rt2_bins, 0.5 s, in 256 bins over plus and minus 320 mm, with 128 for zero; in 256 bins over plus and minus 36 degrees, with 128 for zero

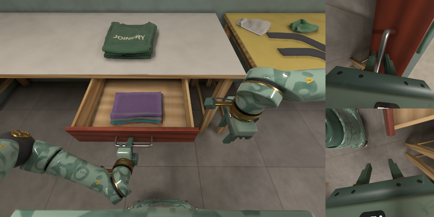R 366 -205 868, -1 0 -100, 100 -1 -1, 48. L 394 142 697, 86 1 -51, 51 -2 86, 23. Base. Head 0 55. Camera 170 0 1286, 57 0 -82, 0 -100 0

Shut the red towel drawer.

0 128 128 128 128 128 128 143 132 128 128 128 128 128 255 128 128 128 128 128
